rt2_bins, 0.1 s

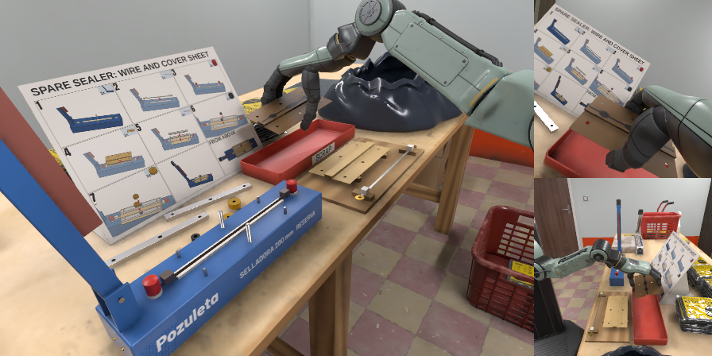R 453 574 125, -1 30 -95, 40 88 27, 84, tips 20 7 149, 26 116 150, 5 105 149, -16 110 146. Base. Camera -239 406 352, 83 28 -48, 27 -96 -9

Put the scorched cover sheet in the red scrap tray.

0 137 128 122 129 127 128 102 128 128 128 128 128 128 128 128 128 128 128 128 128 128 128
